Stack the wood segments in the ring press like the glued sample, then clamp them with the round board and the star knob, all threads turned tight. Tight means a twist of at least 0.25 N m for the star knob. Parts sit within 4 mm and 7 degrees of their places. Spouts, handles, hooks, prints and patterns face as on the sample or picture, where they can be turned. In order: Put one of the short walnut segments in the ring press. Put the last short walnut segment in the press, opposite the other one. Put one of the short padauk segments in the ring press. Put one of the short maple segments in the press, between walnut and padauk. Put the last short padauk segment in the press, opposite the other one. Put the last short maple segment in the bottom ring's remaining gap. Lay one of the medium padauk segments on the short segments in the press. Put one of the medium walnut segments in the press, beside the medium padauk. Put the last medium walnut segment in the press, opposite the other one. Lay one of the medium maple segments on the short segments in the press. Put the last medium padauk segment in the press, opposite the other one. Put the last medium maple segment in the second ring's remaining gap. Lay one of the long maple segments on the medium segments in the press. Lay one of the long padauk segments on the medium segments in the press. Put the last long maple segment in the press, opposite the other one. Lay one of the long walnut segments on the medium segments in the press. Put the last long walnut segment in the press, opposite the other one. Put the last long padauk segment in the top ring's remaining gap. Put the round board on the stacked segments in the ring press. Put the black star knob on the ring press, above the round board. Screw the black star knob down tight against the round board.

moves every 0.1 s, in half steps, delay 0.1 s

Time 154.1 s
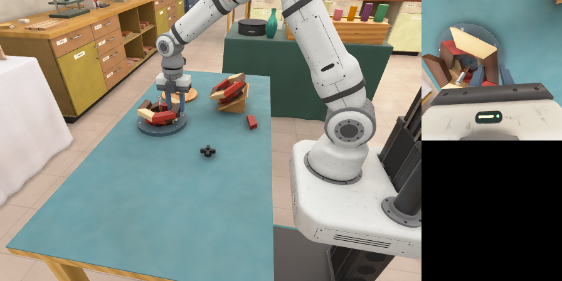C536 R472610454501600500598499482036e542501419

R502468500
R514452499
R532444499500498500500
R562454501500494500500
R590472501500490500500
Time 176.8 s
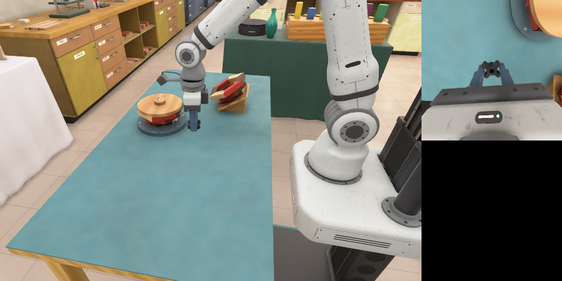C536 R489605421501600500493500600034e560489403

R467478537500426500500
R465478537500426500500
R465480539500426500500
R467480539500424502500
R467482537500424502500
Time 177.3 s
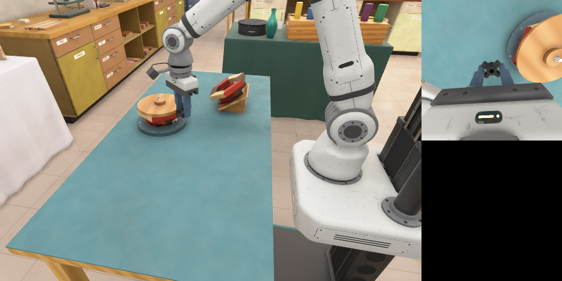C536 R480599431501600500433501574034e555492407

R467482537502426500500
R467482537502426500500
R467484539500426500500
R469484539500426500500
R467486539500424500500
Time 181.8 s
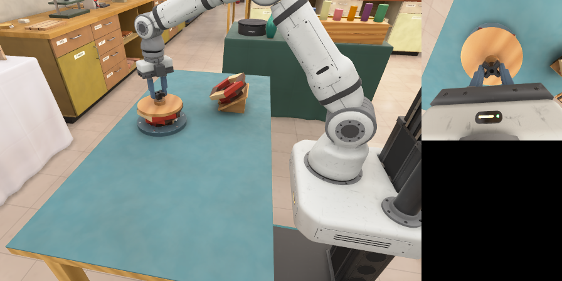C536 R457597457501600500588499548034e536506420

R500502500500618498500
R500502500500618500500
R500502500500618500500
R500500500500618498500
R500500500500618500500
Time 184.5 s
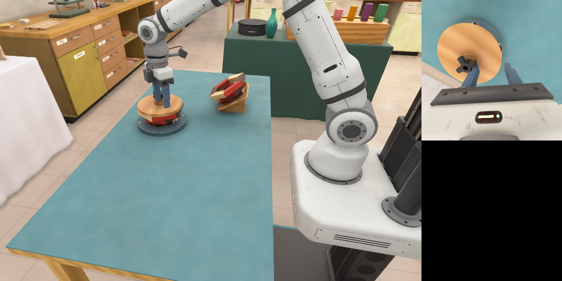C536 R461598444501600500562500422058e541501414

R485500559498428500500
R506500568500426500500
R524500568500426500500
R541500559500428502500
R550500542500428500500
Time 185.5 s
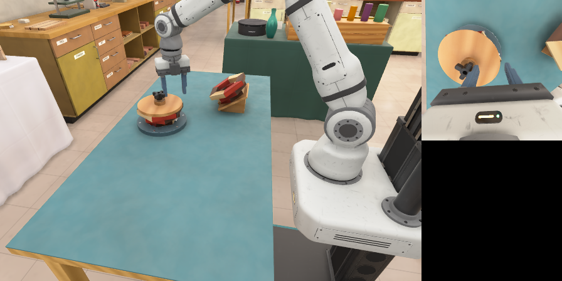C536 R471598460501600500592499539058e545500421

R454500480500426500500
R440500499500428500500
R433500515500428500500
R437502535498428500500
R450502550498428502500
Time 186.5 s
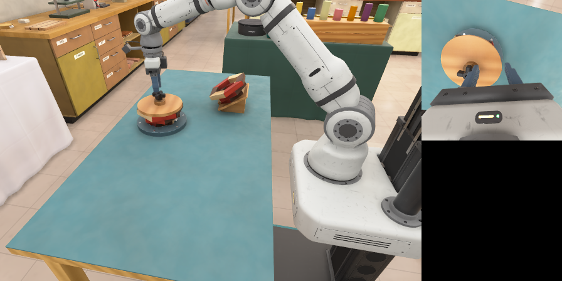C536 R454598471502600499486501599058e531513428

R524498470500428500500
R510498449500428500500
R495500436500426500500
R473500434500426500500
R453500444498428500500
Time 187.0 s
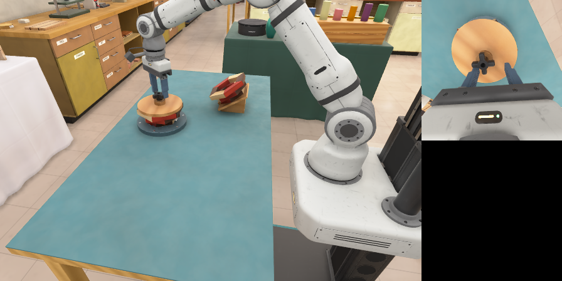C536 R456598461501600501428500569058e535508423

R443502463498428500500
R442502481498428500500
R452500502500428500500
R463500519500428500500
R490500527500428502500
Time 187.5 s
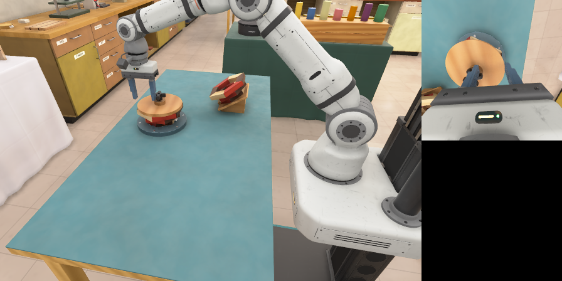C536 R443599455502600500401502511058e527514421

R514500529498426502500
R539498517500426500500
R552500502500428500500
R561500481500428500500
R560498469500432500500
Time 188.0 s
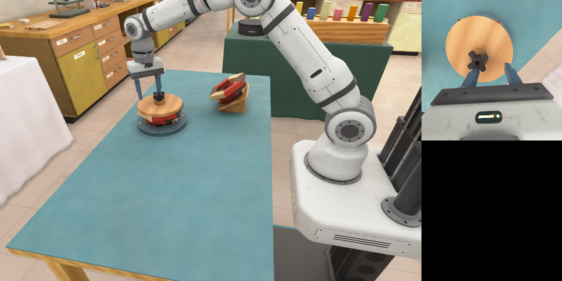C536 R450599458501600500414501449058e529512422

R541498483500456498500
R519498507500482498500
R503500516
R501500508
hold
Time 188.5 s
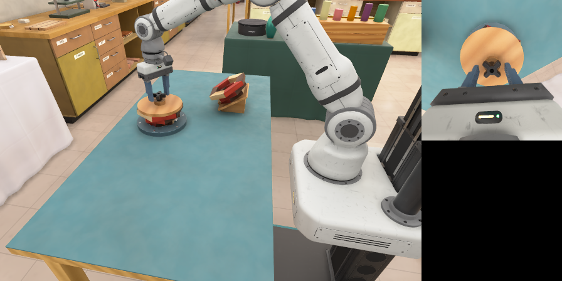C536 R457599457501600500431501428058e535506421

hold
R500500500500506500500
R500500498500510500463
R500500498500508500500
R500500500500504500500
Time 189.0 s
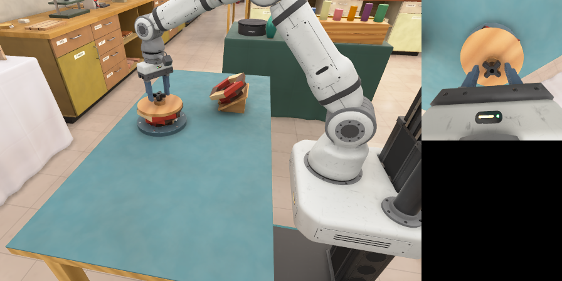C536 R457599457501600500428501431055e535506421

hold
hold
hold
R500500500500508500500
R500500500500544500500
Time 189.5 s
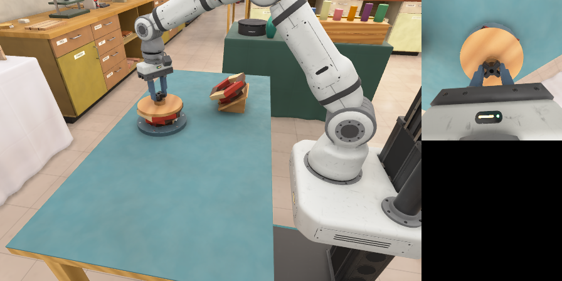C536 R457599457501600500427501432034e535506421

R500500500500584500500
R500500500500608500500
R500500500500612500500
R500500500502612500500
R500500500502612500500
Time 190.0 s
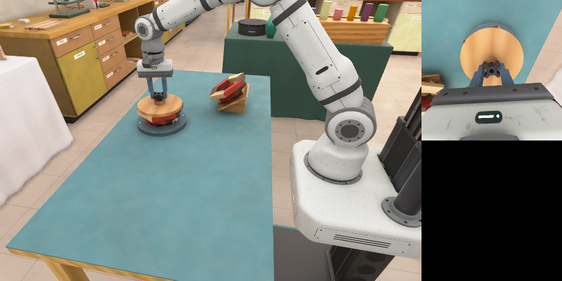C536 R457599457501600500400501505034e535506421

R500500500502612500500
R500500500502612498500
R500500500502612498500
R500500500502612498500
R500500500500612498500
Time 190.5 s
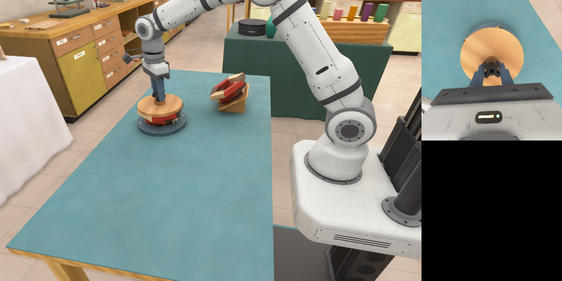C536 R457599457501600500450501587034e535506421

R500500500500612498500
R500500500500612498500
R502500500500606498500
R502500500500568498500
R502500500500528498500
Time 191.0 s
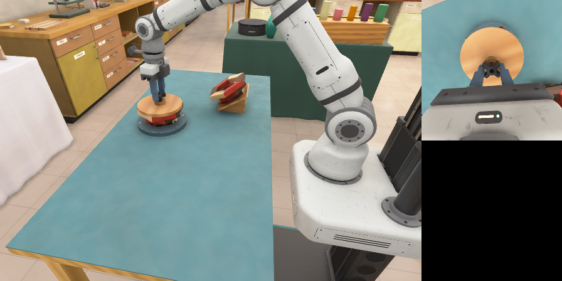C536 R457599457501600500542500591034e536506421

hold
hold
R500500500500548498500
R500500500500596498500
R500500500500620498500
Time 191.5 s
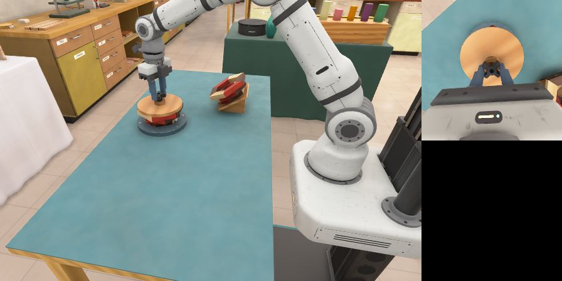C536 R457599457501600500565500576034e536506421

R502500500500620498500
R502500500500622498500
R502500500500622498500
R502500500500622498500
R502500500500614498500
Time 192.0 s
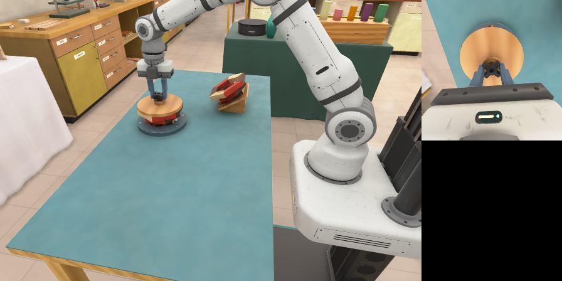C536 R457599457501600500598500478034e536506420

R502500500500574498500
R500500500500530498500
hold
hold
R502500500500502498522
hold
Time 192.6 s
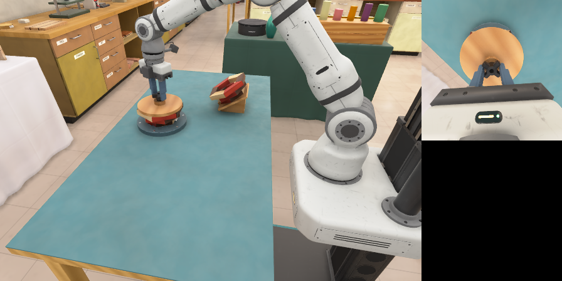C536 R457599457501600500579500439034e535506420

hold
hold
hold
hold
R500498500500492500500
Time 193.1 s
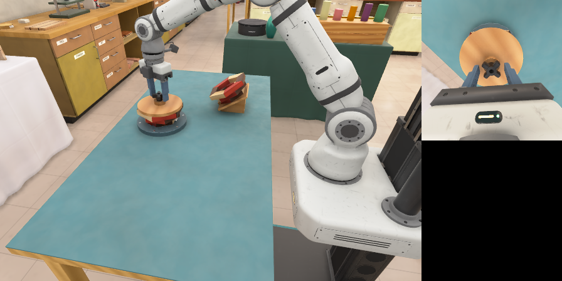C536 R457599457502600500579499438056e535506421

R500500500500456500500
R500500500498416500500
R500500500498394500500
R500498500500390500500
R500500500500390500500
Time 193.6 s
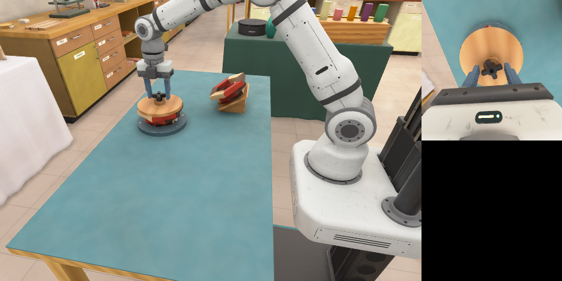C536 R457599457501600500600499493056e535507421

R500500500500390500500
R500500502498390500500
R502498500498396500465
R500500500500432500500
R500500500
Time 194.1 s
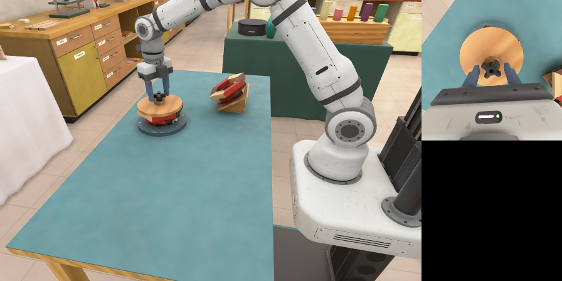C536 R457599457501600500564499577055e535507421

R500500500500496500500
hold
hold
R500498500500508500500
R500500500500546500500
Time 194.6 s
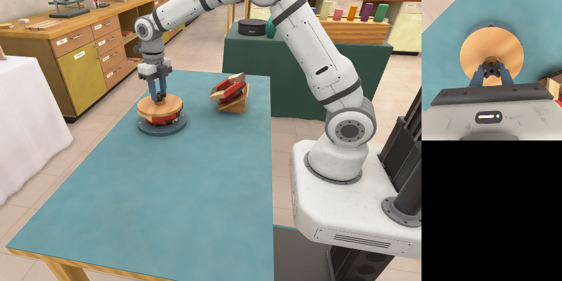C536 R457599457501600500560499580034e535506421

R500500500500586500500
R500500500502610500500
R500500500502614500500
R500500500502616500500
R500500500502616500500
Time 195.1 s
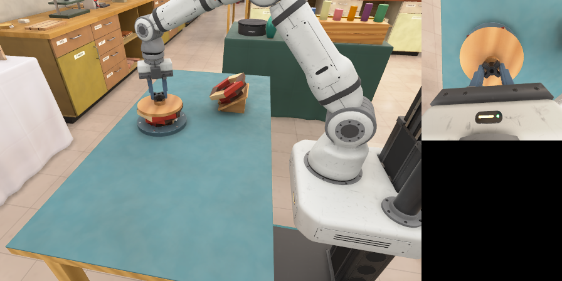C536 R457599457501600500599499513034e535507421

R500500500502618500500
R500500500502612500500
R500500500500576500500
R500500500500538500500
hold
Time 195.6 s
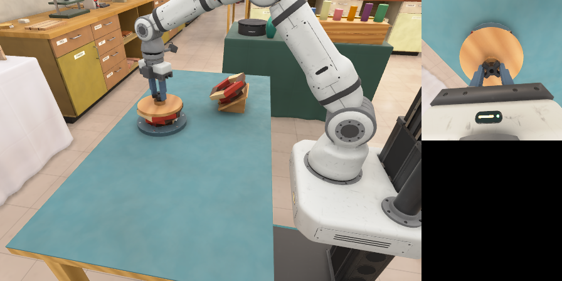C536 R457599457501600500581499441034e535507421

hold
R500500500502540500500
R500500500502564500500
R500500500502576500500
R500500500500574500500
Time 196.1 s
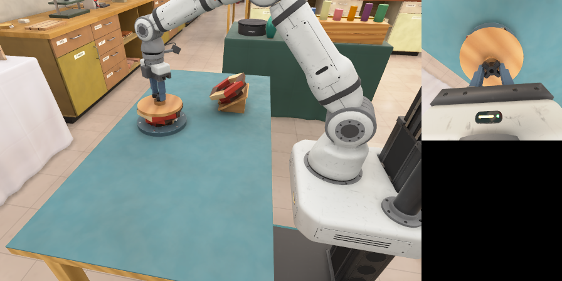C536 R457599457501600500565499424034e535507421

R500500500500556500500
hold
hold
hold
R500500500500540500500
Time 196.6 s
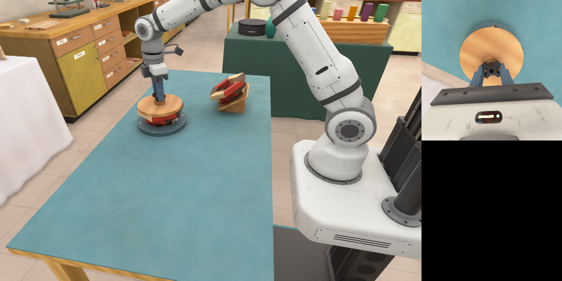C536 R457599457501600500548499412034e535507421

R500500500500556500500
R500500500500548500500
R500500500500532500500
hold
hold
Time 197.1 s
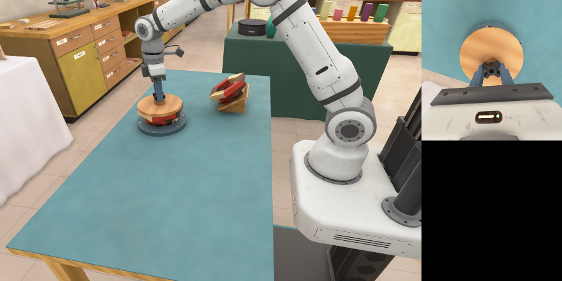C536 R457599457501600500533499406034e535507421

R500500500500540500500
R500500500500556500500
R500500500500550500500
hold
hold
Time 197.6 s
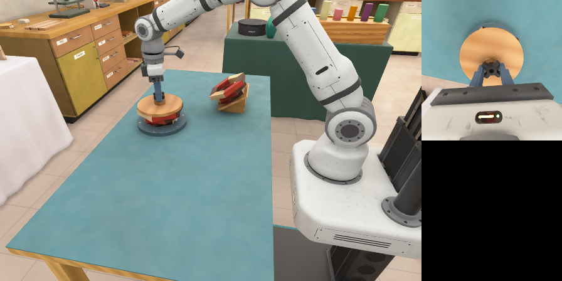C536 R457599457501600500518500402034e535507421

R502500500500542500500
R502500500500556500500
R502500500500550500500
hold
hold
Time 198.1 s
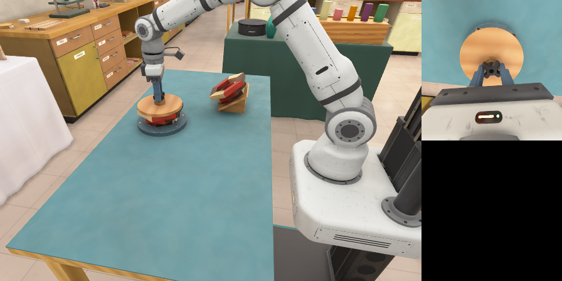C536 R457599457501600500504500400034e535506421

R502500500500542500500
R502500500500554500500
R502500502500552500500
R502500502
hold
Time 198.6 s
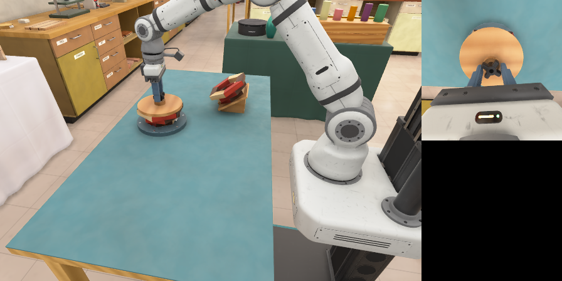C536 R457599457501600500495500400040e535506420

hold
R502500502500536500522
hold
hold
hold
hold
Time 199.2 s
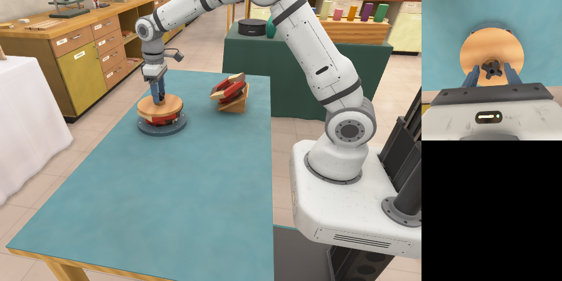C536 R457599457501600500484500401061e535506421

hold
R500488500
R500472500
R500450500
R500428498
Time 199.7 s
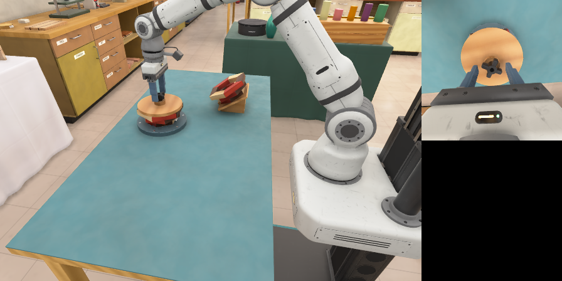C536 R457596457501600500479501402062e537505420

R500412500
R502406500
R502416500
R500434500
R500458500
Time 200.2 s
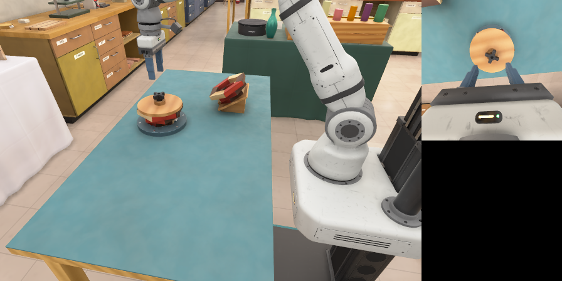C536 R457576457501600500479501402062e540502418

hold
R500496500
hold
hold
hold
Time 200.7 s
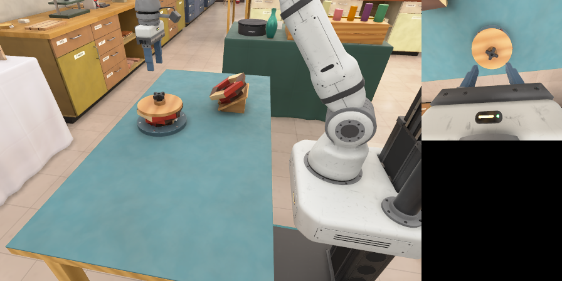C536 R457570457501600500479501402062e541502418

hold
hold
hold
hold
hold
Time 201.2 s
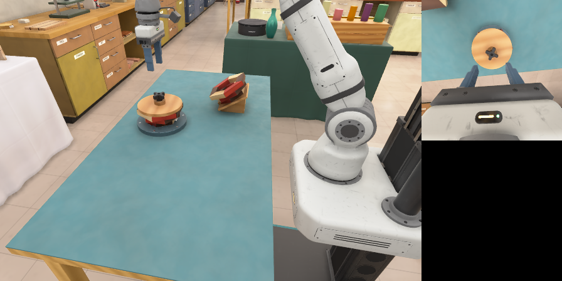C536 R457570457501600500479501402062e541502418

hold
hold
hold
hold
hold
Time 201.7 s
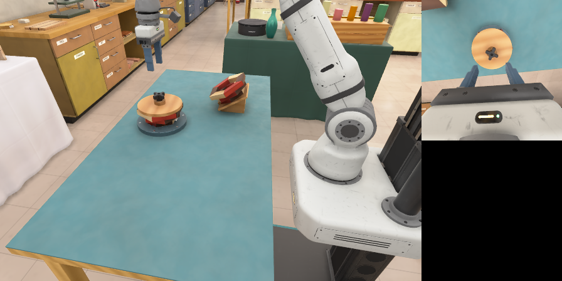C536 R457570457501600500479501402062e541502418

done
